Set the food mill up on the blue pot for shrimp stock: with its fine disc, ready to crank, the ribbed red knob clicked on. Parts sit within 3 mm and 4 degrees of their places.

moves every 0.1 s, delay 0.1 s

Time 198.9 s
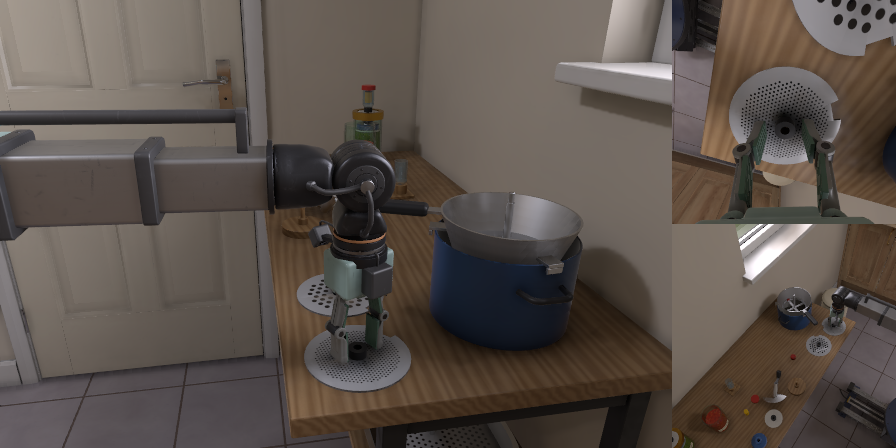C522 R508600388500600500582500557044e484543385

R500501500500500500460
R500500500500500500460
R500500500500500500460
R500500500500500500460
hold
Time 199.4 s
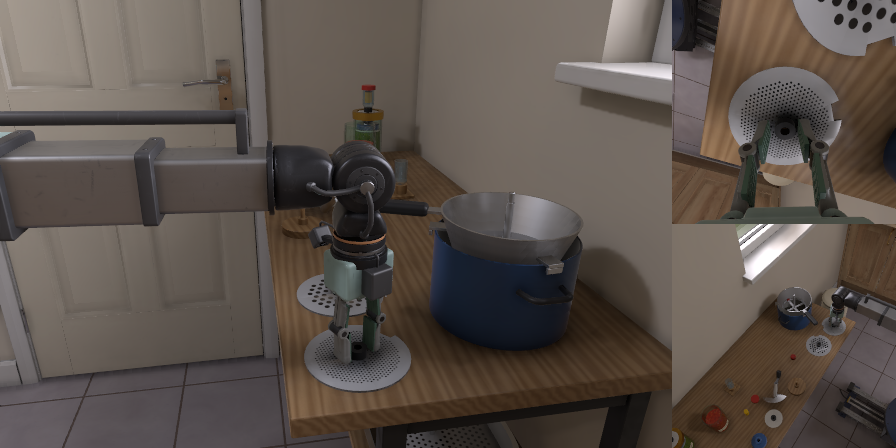C522 R509600388500600500582500557024e484543385

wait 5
R501500501
hold
hold
R500493500
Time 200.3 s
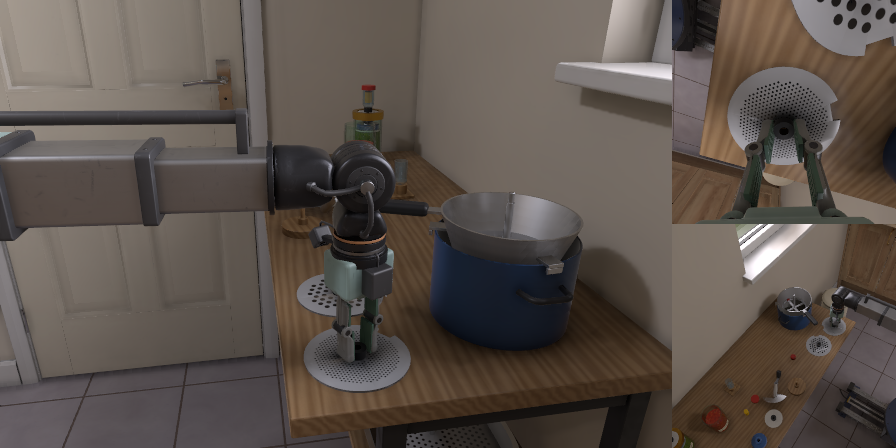C522 R509600388500600500582500557024e484543385

R500485500500502500500
R500472500500505500500
R500462500500508500500
R502451501500512500500
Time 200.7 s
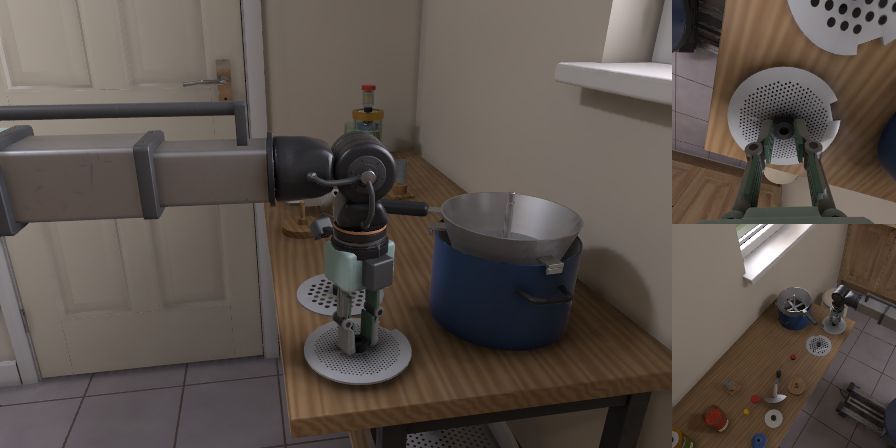C522 R509596388500600500583500556024e484539385

R503442502500515500500
R505437503500518500500
R506434504500520500500
R508434506500521500500
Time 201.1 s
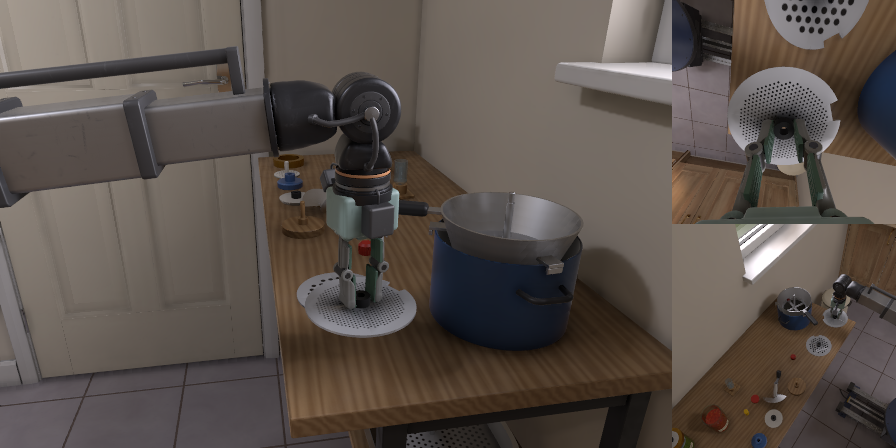C522 R510575389500600500592500539024e485519386

R511434508500521500500
R516436511500522500500
R521438513500522500500
R529443517500522500500
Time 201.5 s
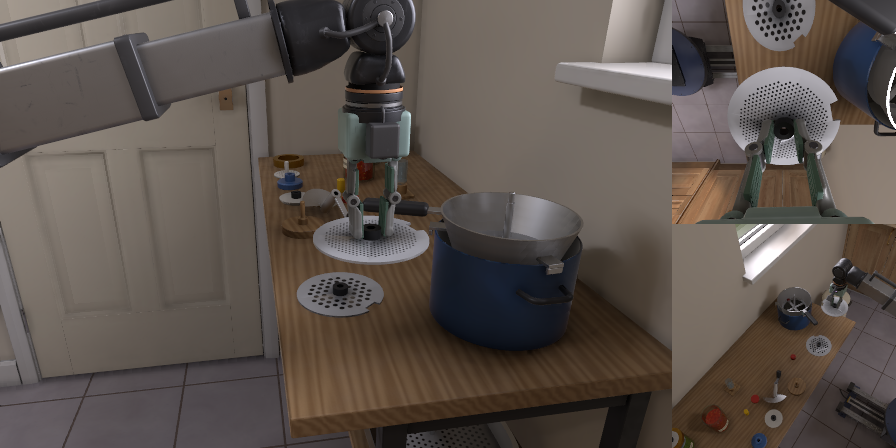C522 R513556391500600500598500518024e489505388

R537450521500522500500
R546463525500522500500
R553476528500522500500
R557490529501522500500
